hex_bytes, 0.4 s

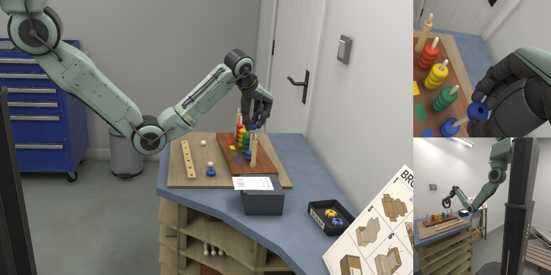R 174 480 1247, 0 100 0, 68 0 73, 25, tips 19 34 148, 32 78 150, 8 77 149, -13 51 67. Base. Camera 1474, 1 39 92, 100 -4 0

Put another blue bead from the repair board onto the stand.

81C8088E2800800800E93800800800800800800800800800800800800800800800
